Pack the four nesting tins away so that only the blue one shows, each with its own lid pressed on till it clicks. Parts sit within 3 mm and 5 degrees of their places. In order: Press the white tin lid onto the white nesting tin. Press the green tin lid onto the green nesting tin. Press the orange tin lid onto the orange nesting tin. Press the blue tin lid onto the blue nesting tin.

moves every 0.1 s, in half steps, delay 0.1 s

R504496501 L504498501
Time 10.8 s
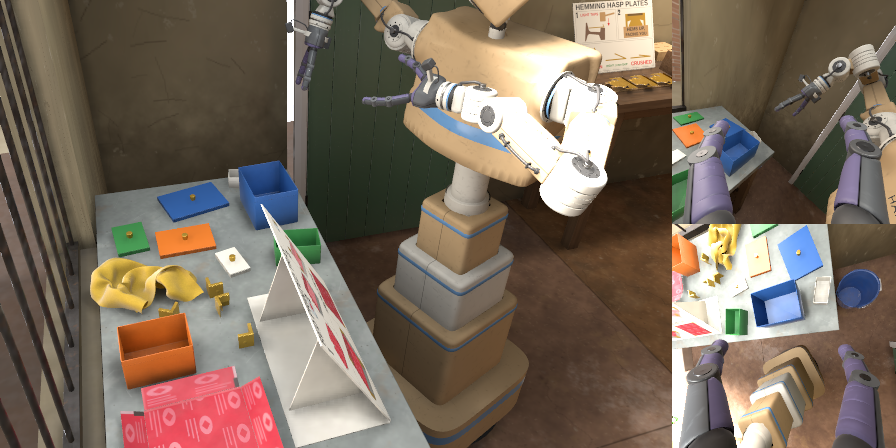C537 R488671637472590467485530594126t500426646i500574647e518614713 L538641577423507564556459572126t500575646i500426647e618648484

B502501497
B509503491
R502498498 B518506482
L499498494 B527509472
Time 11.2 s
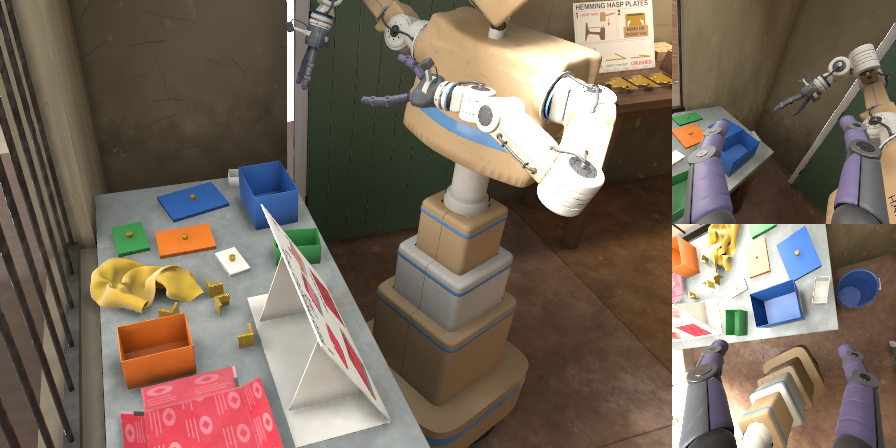C537 R487671638471590467488531594126t500426646i500574647e518613712 L536641577425507566558460571126t500575646i500426647e613649481

B534511464
B540512458
B546514452
B548515451
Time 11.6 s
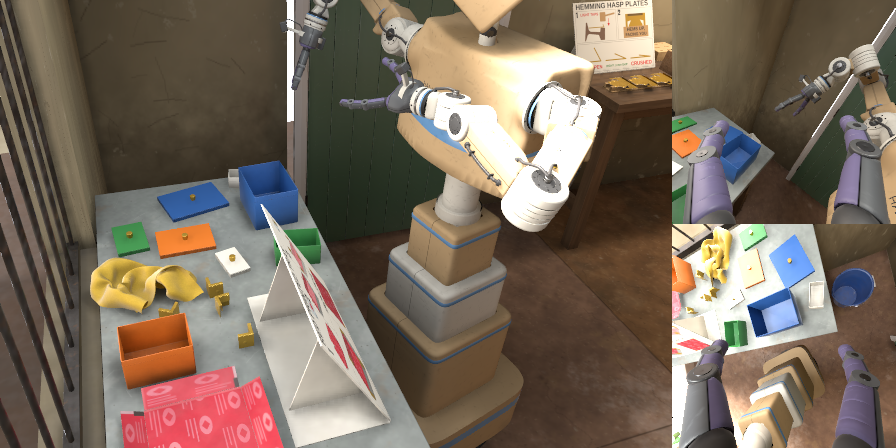C537 R481671637468590471499531595126t500426646i500574647e522614707 L522641571433507574566459564126t500575646i500426647e589649467

B547515452
B546514452
B542513456
B536511462
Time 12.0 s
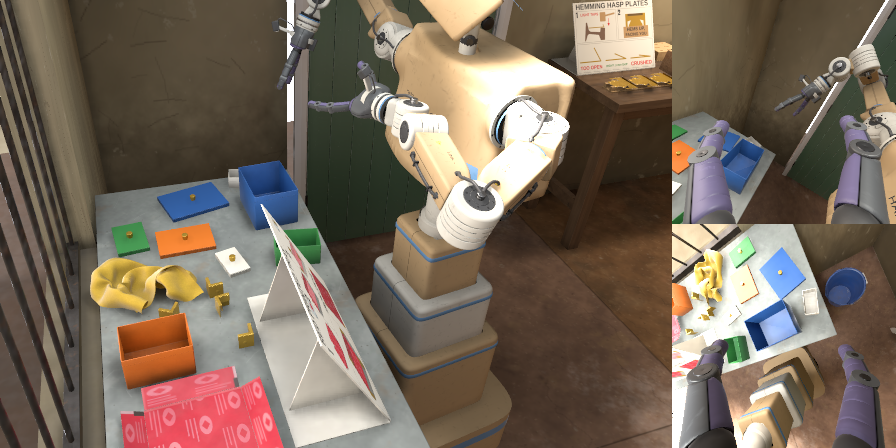C537 R475671637464590475512530595126t500426646i500574647e525614702 L507641566444507582574459554126t500575646i500426647e559648455

B528509470
B521507478
B511504489
hold
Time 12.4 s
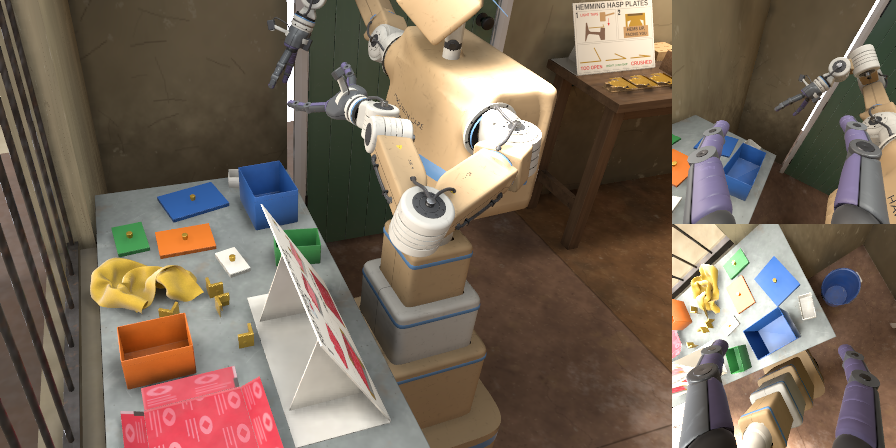C537 R472671638463590478518530594126t500426646i500574647e526614700 L499641565449507586577459549126t500575646i500426647e544648451

hold
hold
hold
hold
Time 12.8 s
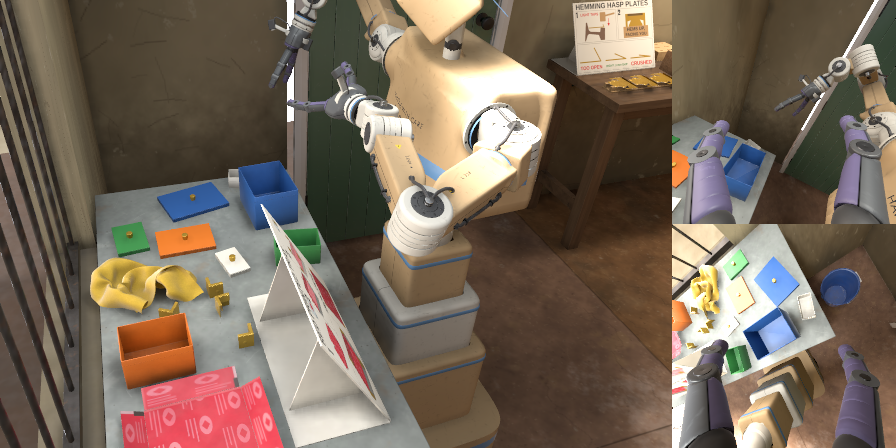C537 R472671638463590478518531594126t500426646i500574647e526614699 L500641565449507586577459549126t500575646i500426647e544648450

hold
hold
R502498502498500500500t500501500i500499500
R490500512490504500500t500512500i500488500e501532512
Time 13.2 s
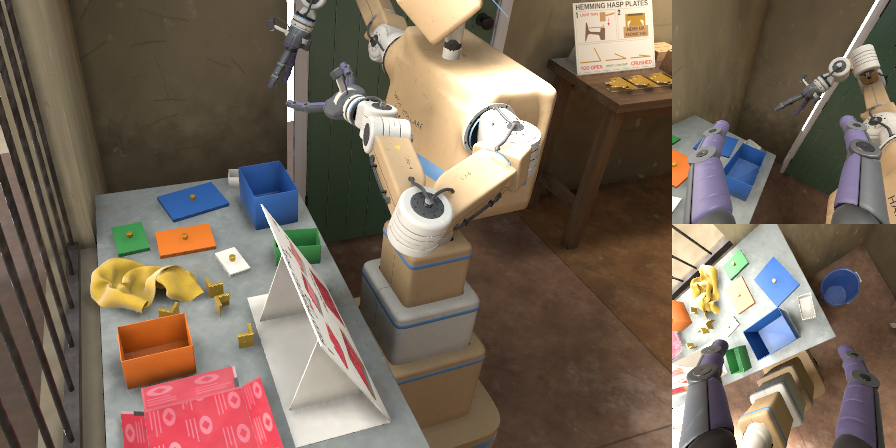C537 R472671638463590477518531593126t500426646i500574647e526614700 L500641565449507586577459549126t500575646i500426647e544648450

R474502524479508498500e501564524
R462510531470514492500t500511500i500489500e503574526
R456516532463518488500t500507499i500490499e520548518
R450520533458522484500t500506500i500489500e527526513
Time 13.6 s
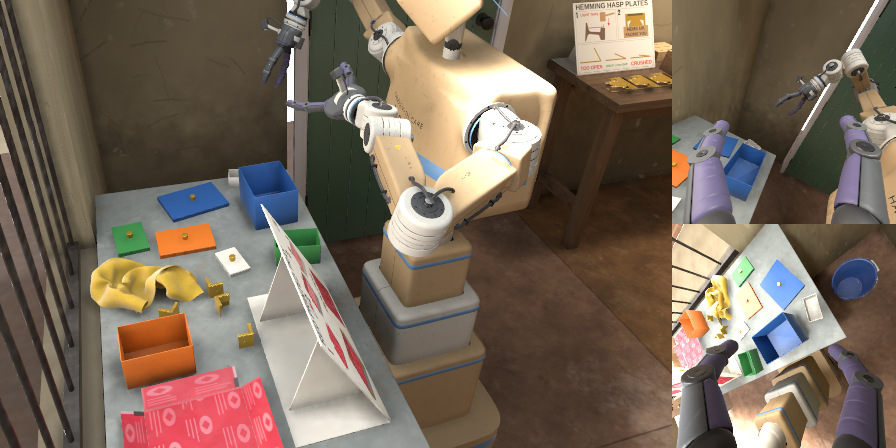C537 R465674643465586462527548583104t500439646i500560647e528627704 L499642565449507586577459549126t500575646i500426647e544648450

R449526521456532477500t500505500i500489500e503522505
R447538501456542466500t500506500i500488500e471528498
R453550471461552461500t500507500i500489500
R462554445467558460500t500508500i500489500
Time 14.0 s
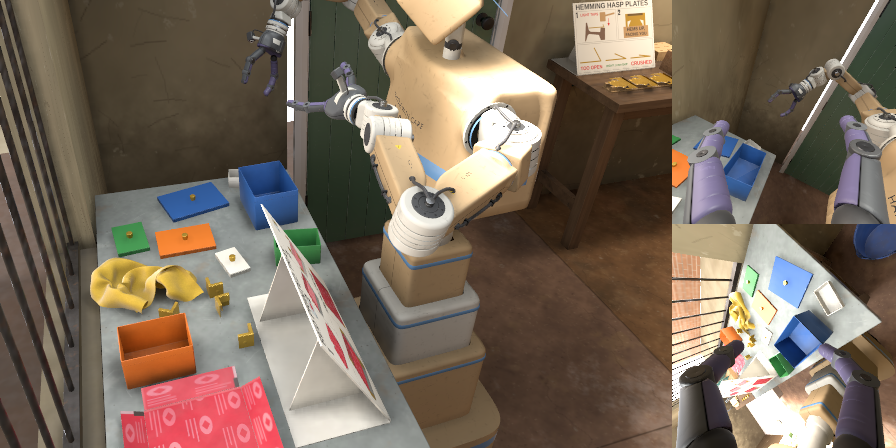C537 R454681643471579446559560555082t500447646i500546647e524632704 L499641565449507586577459549126t500575646i500426647e544648450

R476556423474564463500t500508500i500488500
R485558409478566466500t500508500i500488500
R491556400484568471500t500508500i500488500
R494556395486568472500t500508500i500488500
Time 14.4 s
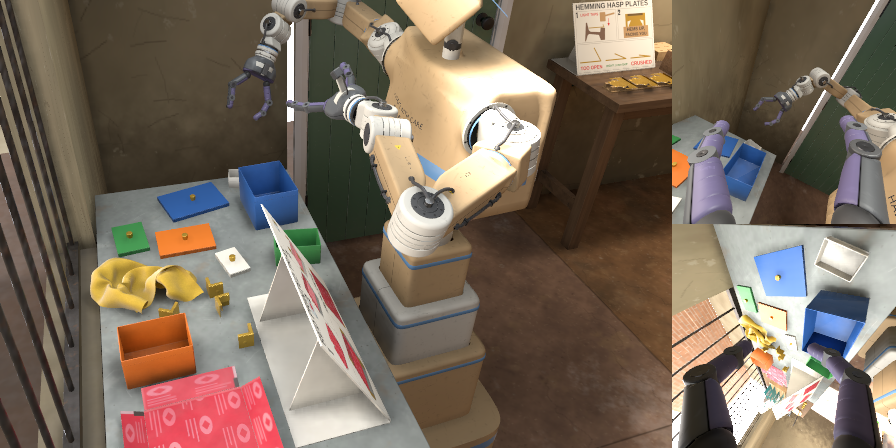C537 R449694626466578448588546512059t500457646i500533647e512643700 L500641565449507586577459549126t500575646i500426647e544648450

R498554392489566476500t500511500i500489500
R501554391491564477500t500512500i500494500e397572407
R505552389492566479500t500512500i500496500e394550387
R505550389492566481500t500509500e399526370
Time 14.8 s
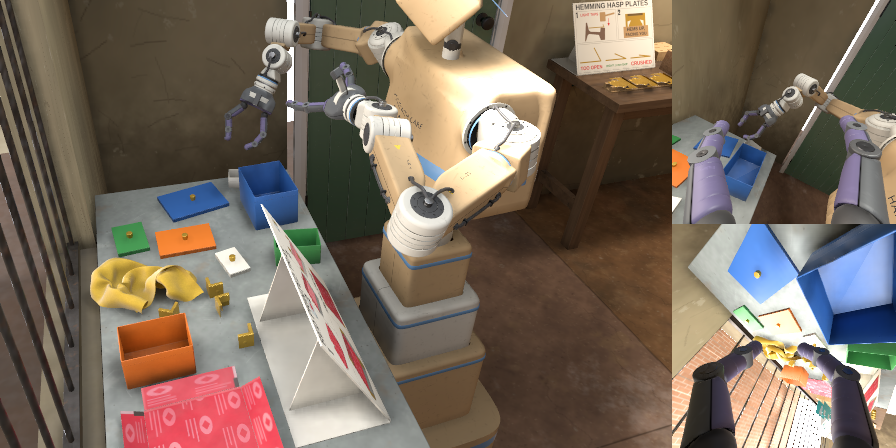C537 R448706605459581459590530468037t500470646i500523647e492657683 L499641565449507586577459549126t500575646i500426647e544648450

R507550388492564483500t500506498i500488496e406506356
R507550390493562485500t500505500i500499500e420484345
R507550388491564486500t500507498i500490497e436474334
R507548390491564486500t500513496i500485494e459472327
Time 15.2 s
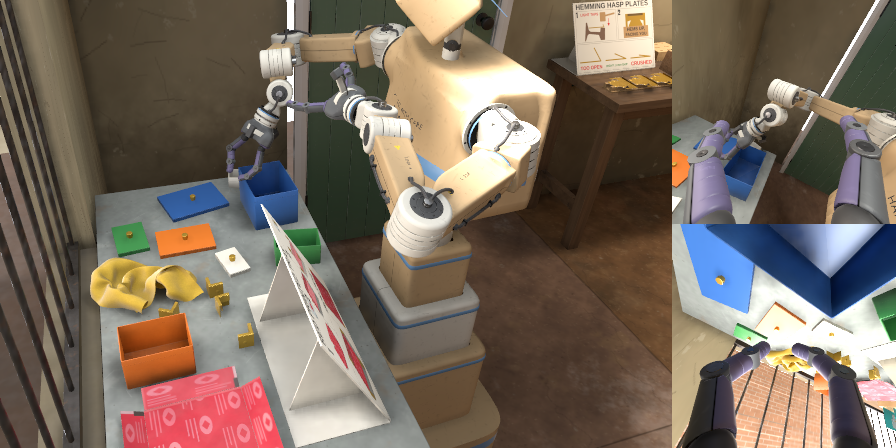C537 R448716586454584472573518435024t500477646i500517645e478657661 L499641565449507586577459549126t500575646i500426647e544648451

R507550390491564486500t500500501i500504501e481476324
R508550394491562486500e503478332
R510552392491564486500e523482331
R508550394489562488500e543490337
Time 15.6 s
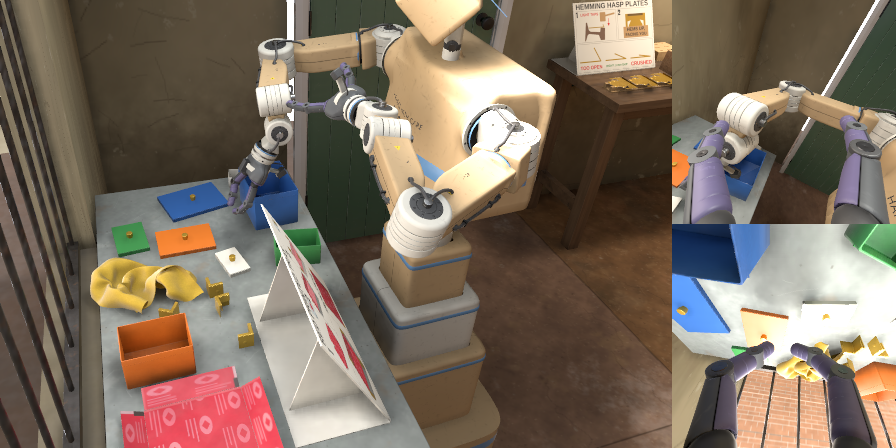C537 R449728561454588490534507406024t500479646i500519646e475651618 L500641565449507586577459549126t500575646i500426647e544648451

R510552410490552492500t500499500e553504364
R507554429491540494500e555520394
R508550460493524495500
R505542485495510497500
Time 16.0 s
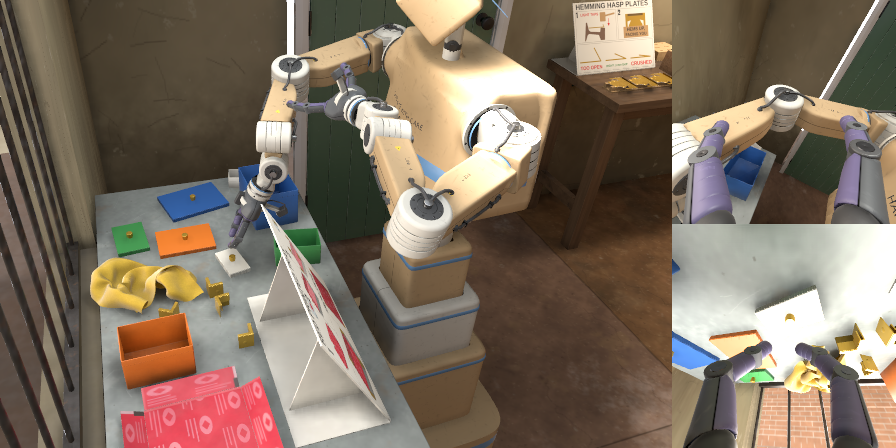C537 R450739546456590499505501400027t500478646i500521647e485653595 L500641564449507586577459549126t500575646i500426647e544648451

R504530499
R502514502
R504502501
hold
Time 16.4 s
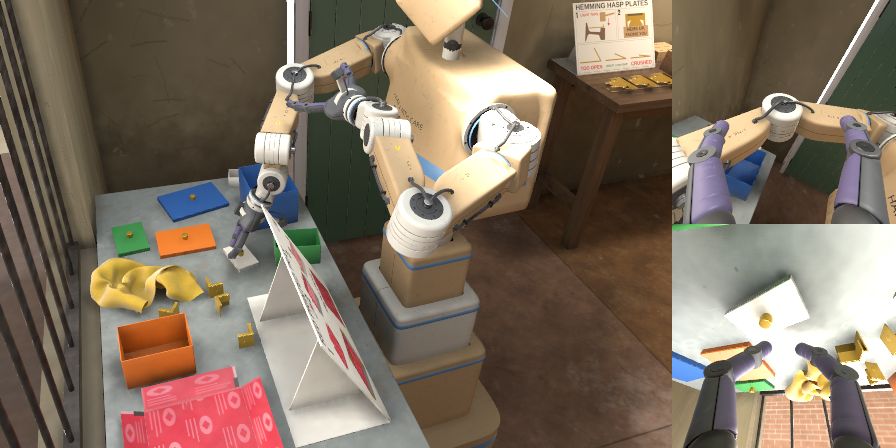C537 R450743546456590498504500400027t500478646i500521647e486656594 L500641564449507586577459549126t500575646i500426647e544648451

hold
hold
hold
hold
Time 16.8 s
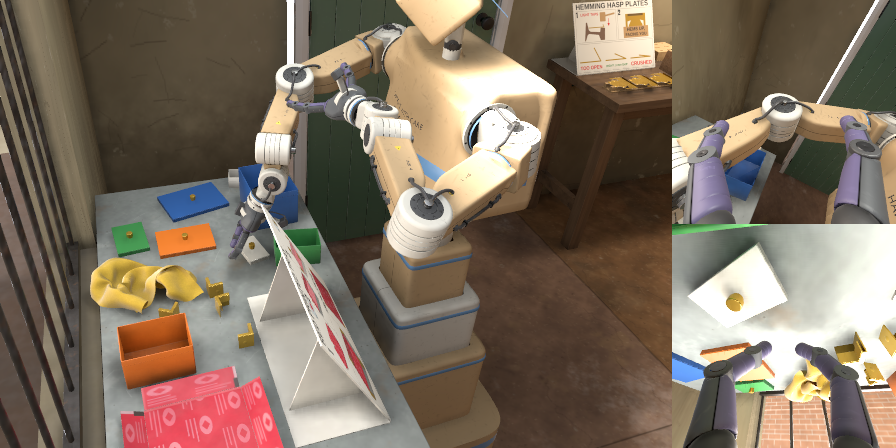C537 R450743546457590498504500400027t500478646i500521647e486656595 L500641564449507586577459549126t500575646i500426647e544648451

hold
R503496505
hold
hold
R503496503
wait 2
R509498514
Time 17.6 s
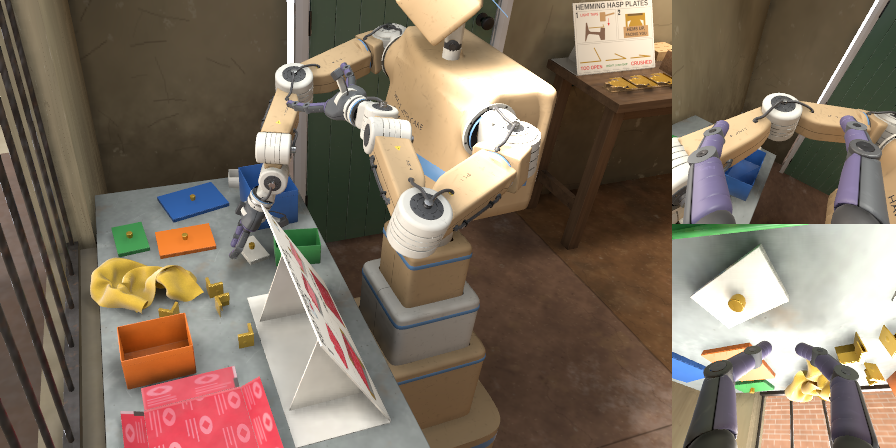C537 R450743546457590498504500400027t500478646i500521647e486656595 L500641564449507586577459549126t500575646i500426647e544648451

R520498526
R531498538
R534498546
R537500547e482494530
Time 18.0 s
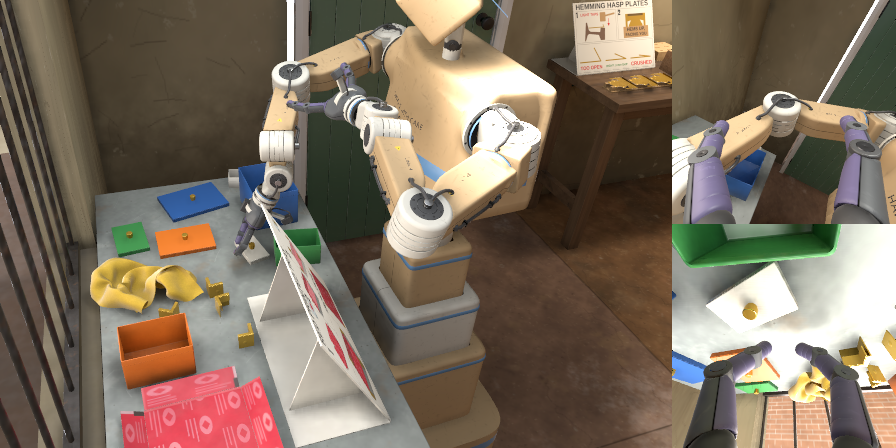C537 R455743551456590498504500400027t500478646i500521647e482656601 L500641564449507586577459549126t500575646i500426647e544648451

R536504544e486488521
R526514533e494492509
R517522521t500501500i500499500e502498498
R506524509t500505499i500494499e505504493
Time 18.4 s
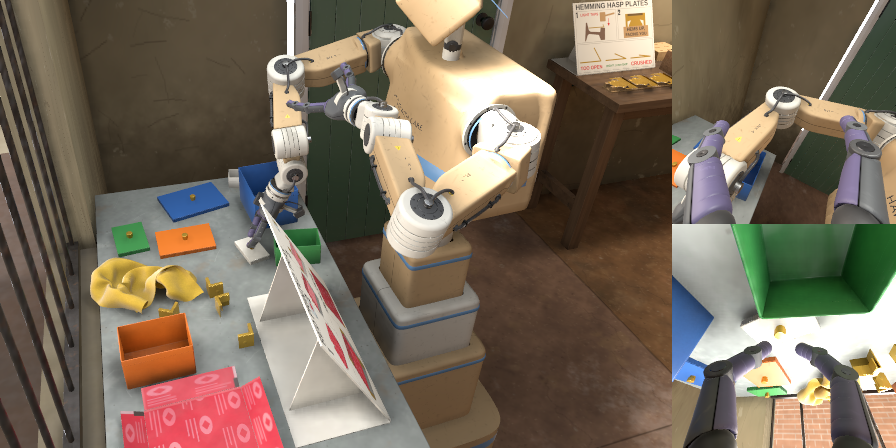C537 R460745559456590498504500400027t500478646i500521647e480655604 L500641564449507586577459549126t500575646i500426647e544648451

R503518503t500501500i500499500
Rt500504499i500495499
R502500502t500499500i500502500
hold
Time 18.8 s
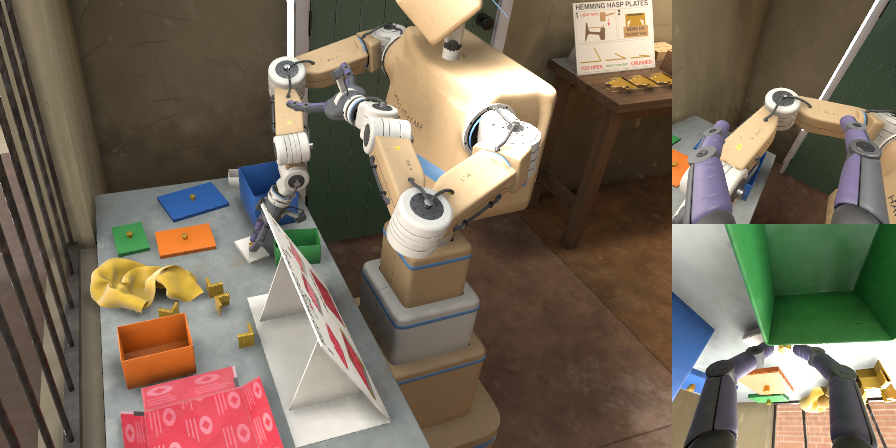C537 R461749559456590498504500400020t500481646i500518646e481656604 L500641564449507586577459549126t500575646i500426647e544648451

Rt500504501i500497501
Rt500504500
Rt500505500
Rt500506500i500495500
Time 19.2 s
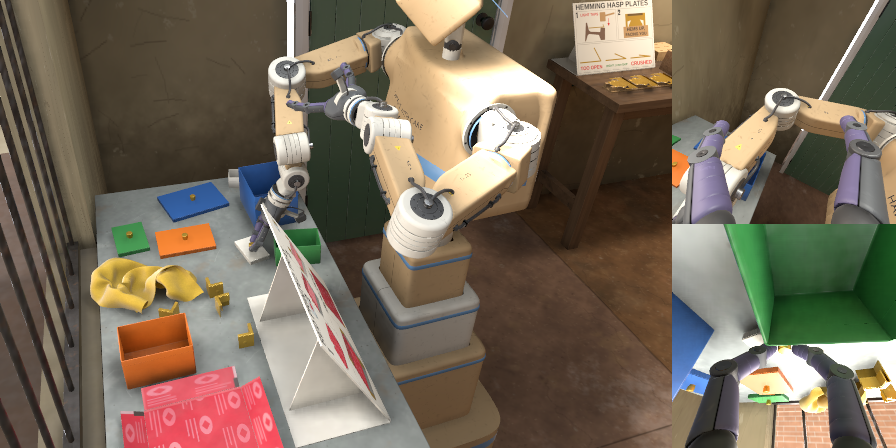C537 R461749559457590498504500400015t500484646i500516647e481656604 L500641564449507586577459549126t500575646i500426647e544648451

Ri500494500
Rt500501500i500497499
Rt500508496i500485494
Rt500516491i500474486
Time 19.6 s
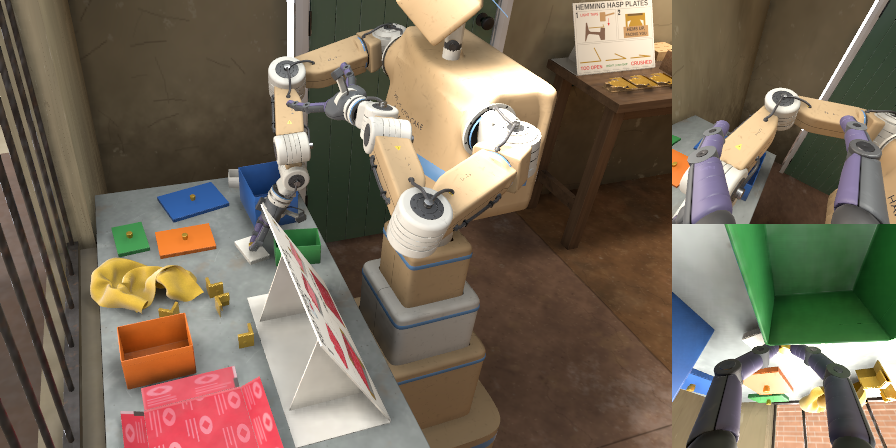C537 R461748559457590498504500400012t500486647i500514647e481656604 L500641564449507586577459549126t500575646i500426647e544648451

Rt500522488i500468481
hold
Rt500522489i500468482
hold
Rt500521489
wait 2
Rt500511495i500483492
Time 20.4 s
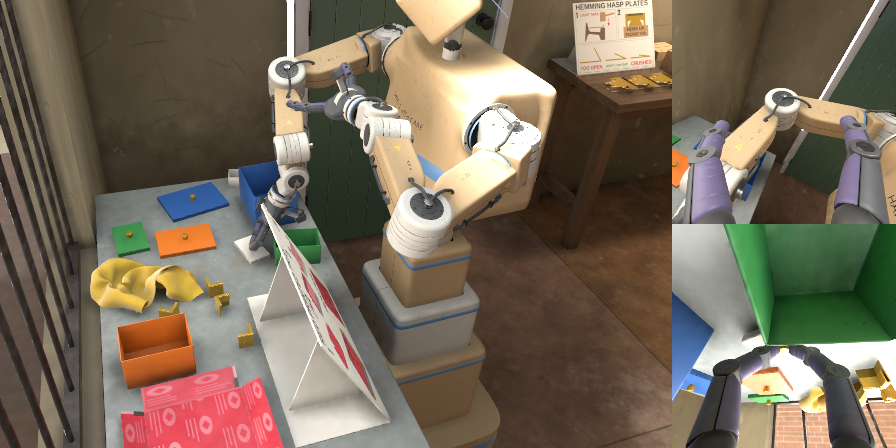C537 R461749559457590498504500400009t500487645i500513646e481656604 L500641564449507586577459549126t500575646i500426647e544648451

Rt500501500i500499500
Rt500498500i500502500
Rt500496500i500504500
Rt500496499i500504499
Ri500503500
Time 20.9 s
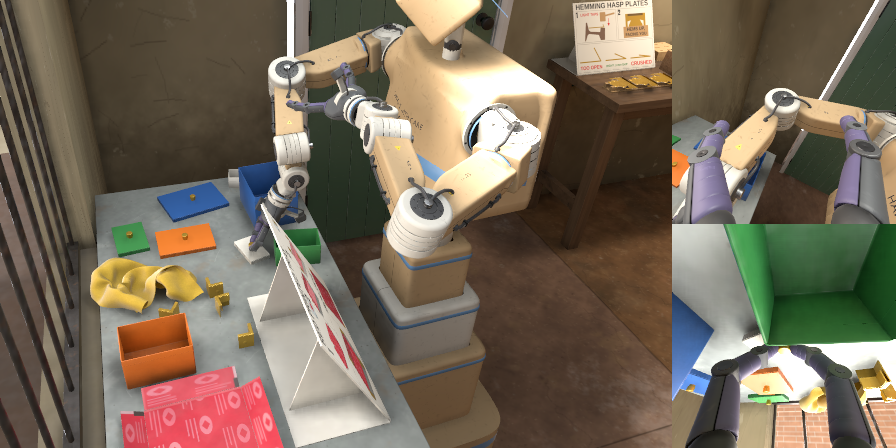C537 R461749559457590498504500400015t500484646i500516647e481656604 L500641564449507586577459549126t500575646i500426647e544648451

Rt500498500
hold
Rt500499501i500501500
R502492502
R498490502
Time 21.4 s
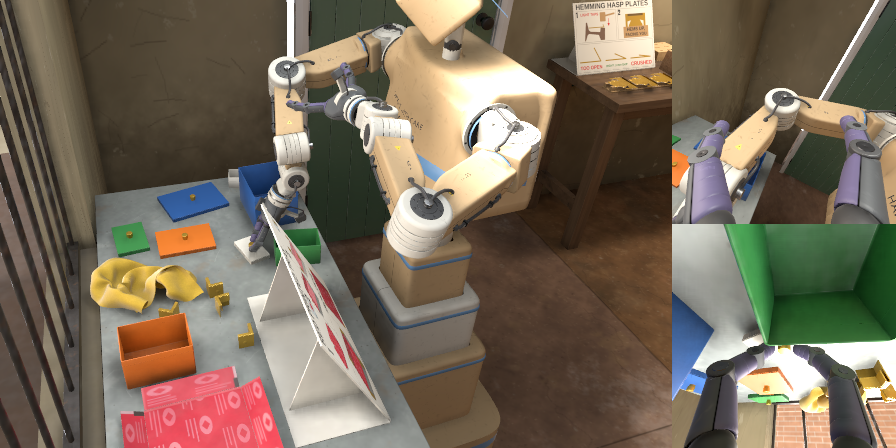C537 R461748559457590498504500400021t500481646i500518647e481656604 L500641564449507586577459549126t500575646i500426647e544648451

R494494501
R494500501
R498504502
R500504502
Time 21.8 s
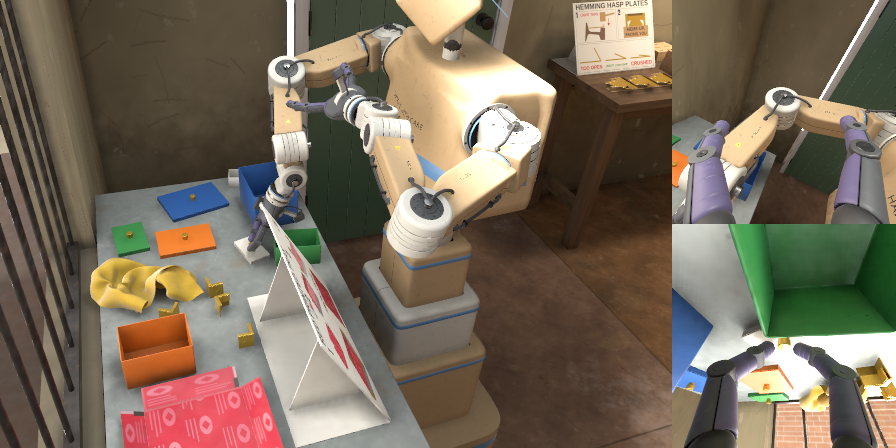C537 R460748559457590498504500400021t500481646i500519646e481656604 L500641564449507586577459549126t500575646i500426647e544648451

hold
R502498502
Rt500505500i500495500
hold
Rt500505500
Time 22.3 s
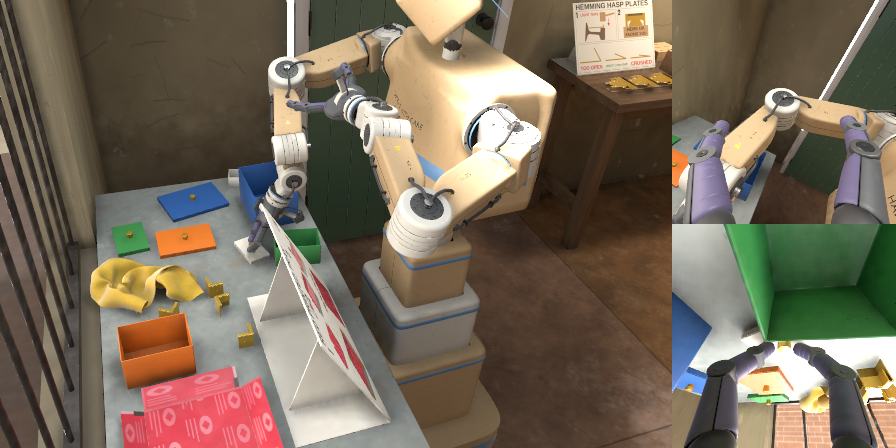C537 R460749559457590498504500400018t500483646i500517647e481656604 L500641564449507586577459549126t500575646i500426647e544648451

Rt500505500i500495500
Rt500501499i500498499
Rt500509496i500487494
Rt500517491i500475487
Rt500517492
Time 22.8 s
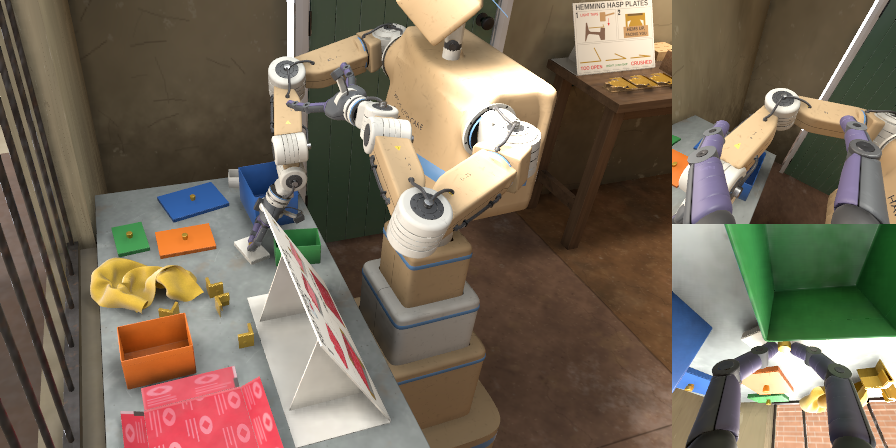C537 R460749559457590498504500400011t500486646i500513646e481656604 L500641564449507586577459549126t500575646i500426647e544648451

Rt500509497i500487495
Rt500509497
hold
hold
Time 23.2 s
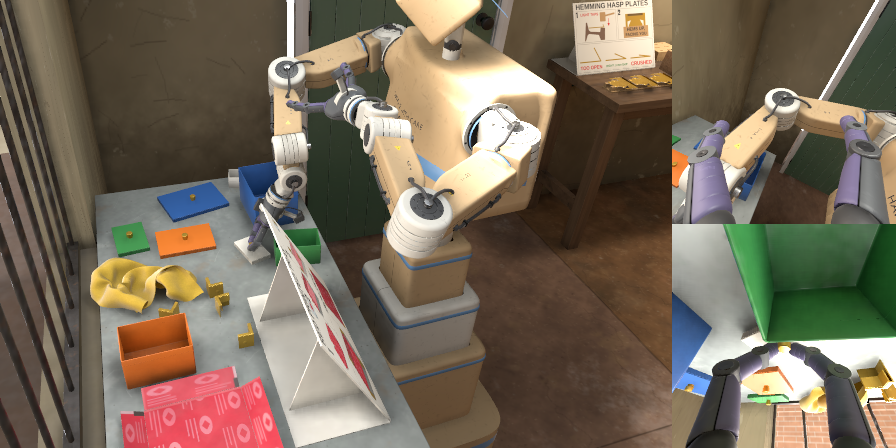C537 R460749559457590498504500400011t500486646i500513646e481656604 L500641564449507586577459549126t500575646i500426647e544648451

Rt500507497i500490496
Rt500502499i500496499
Rt500499500i500501500
Rt500497500i500503500
Rt500496500i500504500
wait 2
Rt500498500
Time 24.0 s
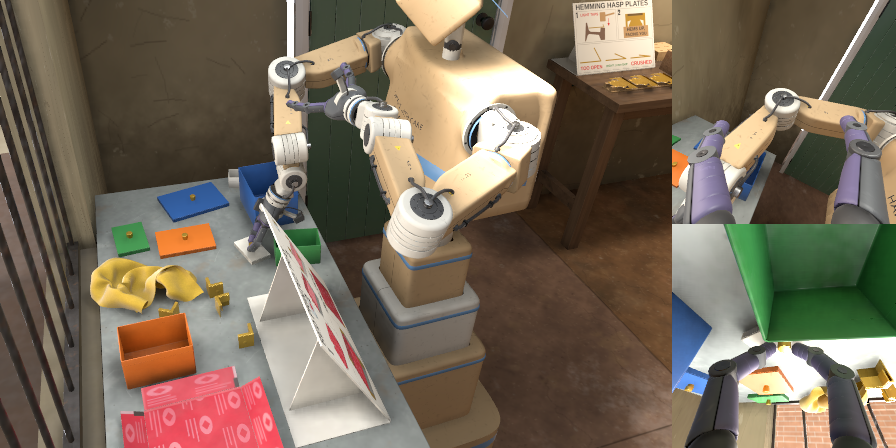C537 R460749559457590498504500400020t500481646i500518646e481656604 L500641564449507586577459549126t500575646i500426647e544648451

Ri500501500
R502494502
R502490502i500501500
R505490503
R505496503
R504502501
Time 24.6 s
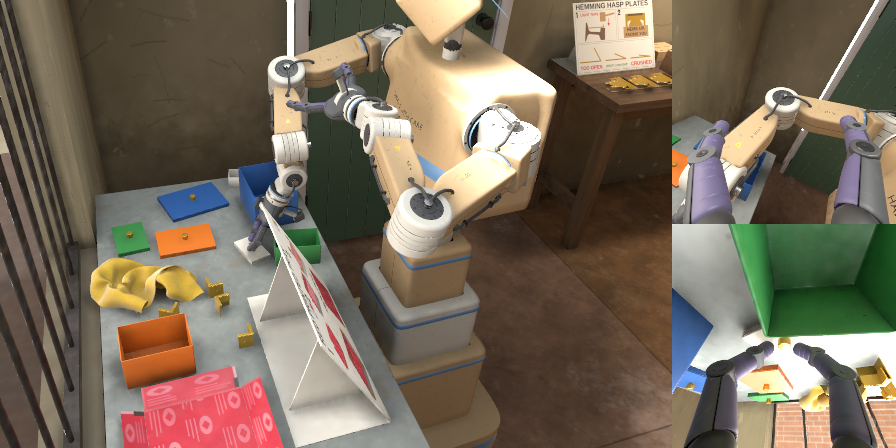C537 R460748559457590498504500400022t500481646i500519646e480655604 L500641564449507586577459549126t500575646i500426647e544648451

R502504502
R502502502
hold
hold
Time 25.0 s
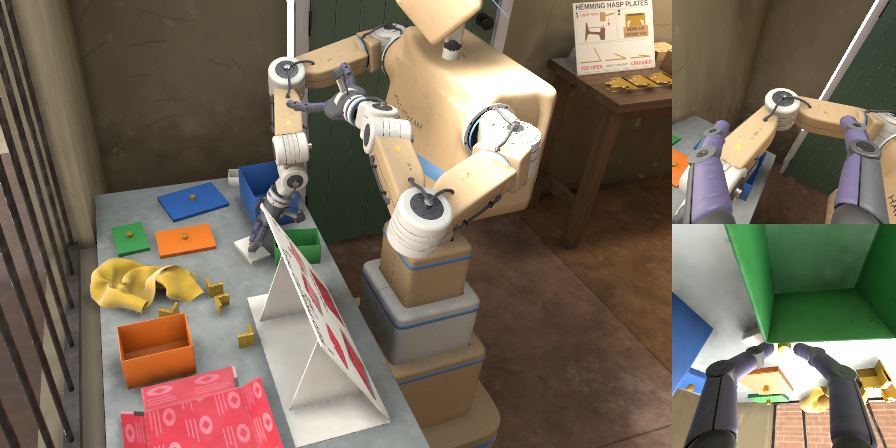C537 R460749559457590498504500400022t500481646i500519646e481656604 L500641564449507586577459549126t500575646i500426647e544648451

Rt500505500i500495500
hold
hold
Rt500505500i500495500
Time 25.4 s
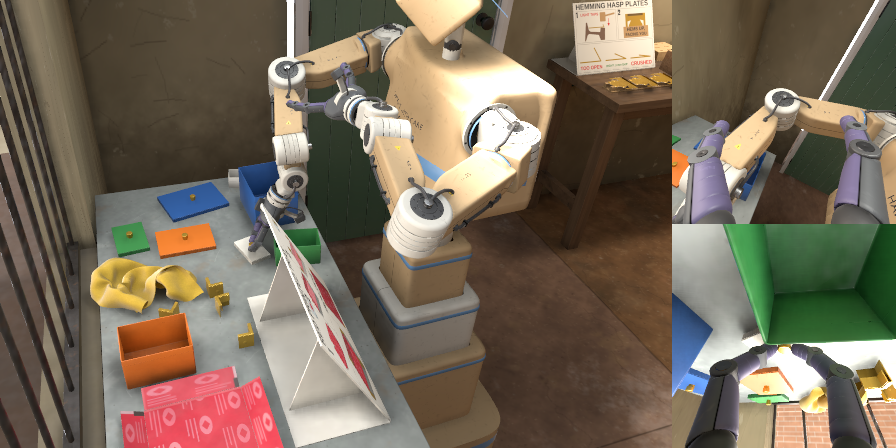C537 R460749559457590498504500400013t500485646i500515647e481656604 L500641564449507586577459549126t500575646i500426647e544648451

Rt500504499i500495498
Rt500511495i500483492
Rt500517491i500474486
Rt500518490i500472485
Rt500519491
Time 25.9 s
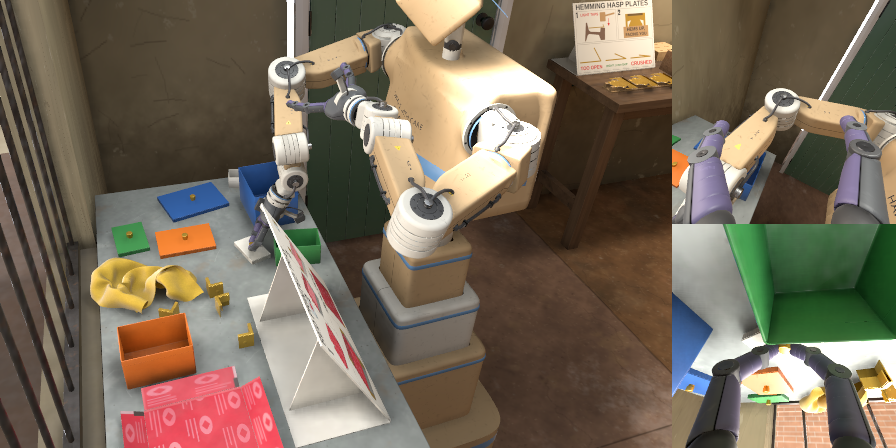C537 R460749559457590498504500400009t500487645i500513646e481656604 L500641564449507586577459549126t500575646i500426647e544648451

Ri500472485
Ri500471485
Rt500519491
Ri500470484
R502496502t500520490 L502498500
R502482502 L503498483499498496500
R502464502 L506500460498496492500
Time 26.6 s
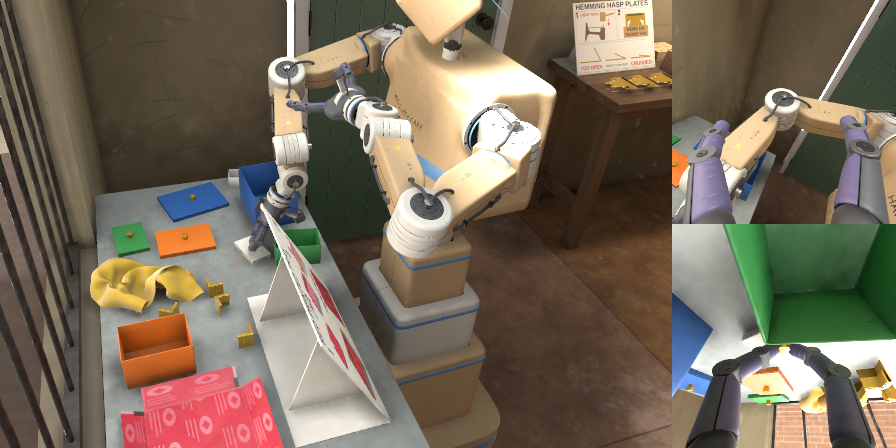C537 R460749559457590498504500400009t500487645i500513646e481656604 L500641564449507586577459549126t500575646i500426647e545648449

R500436502e494452499 L509502428497494486500
R500416502e496420493 L510504402496492482500
R497406507500496500500e496402501 L511504387497490478500
R494408518502494500500e497402515 L510506385497488476500
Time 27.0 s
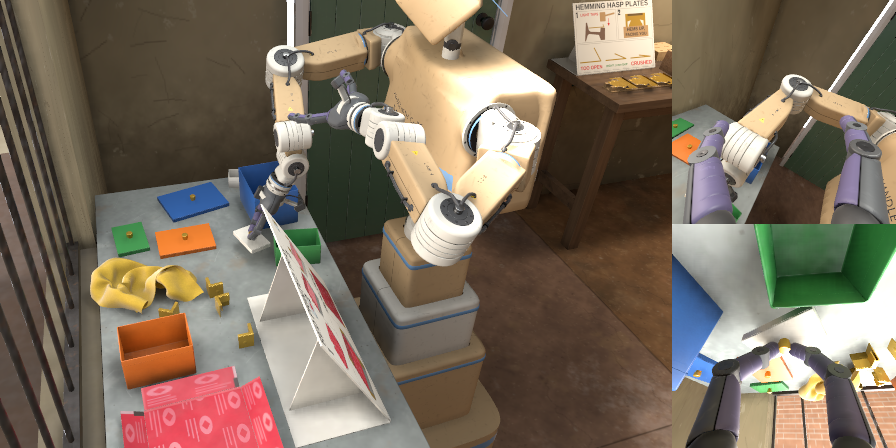C537 R460735559456590498504500400009t500487645i500513646e479641604 L501643547446514583570452554126t500575646i500426647e563644438

R480414541502486500500e490412547 L509508388497486476500
R466420562500478500500 L507506388497482474500
R458436581500470498500 L507506388498478472500
R456454589500466498500 L507508390498474470500
